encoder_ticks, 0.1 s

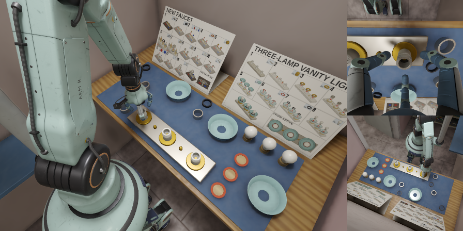R joints -32 18 136 -11 20 -19, 269 175 99, -1 0 -100, 49 87 -1, 73, tips 0 -44 146, 39 22 146, -39 23 147. Torso joints 291. Base. Camera 41 -279 743, 39 42 -82, 69 -72 -4
1689,2256,3598,1927,2279,1831,73,0,-44,146,39,22,146,-39,23,147,291,0,0,2048

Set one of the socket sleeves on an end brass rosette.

1637,2217,3568,1944,2353,1925,65,0,-42,146,37,21,146,-36,21,147,291,0,0,2048
